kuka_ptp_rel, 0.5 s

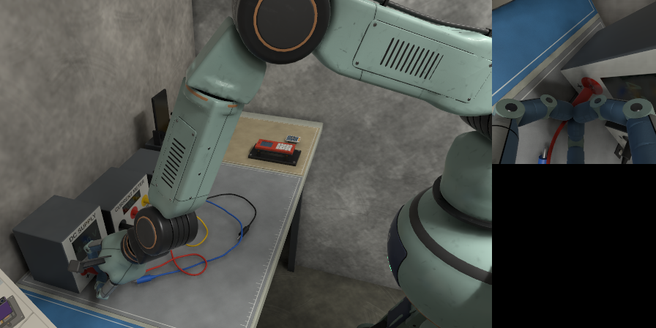R joints -24 60 95 51 -28 35, 628 192 42, 68 -7 -73, 26 -91 33, 2, tips 0 -9 133, 7 4 130, -7 7 134. Torso joints 315. Base. Camera 210 597 625, 25 -80 -54, -95 -30 0

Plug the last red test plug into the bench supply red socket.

PTP_REL {A1 0.49, A2 1.42, A3 -2.55, A4 -0.73, A5 -0.34, A6 0.01}
GRIP(0.0)
SET_thumb({thumb_x 0.0, thumb_y 1.0, thumb_z -0.5})
SET_index({index_x -1.1, index_y -0.5, index_z -0.3})
SET_middle({middle_x 1.4, middle_y -1.0, middle_z -1.5})
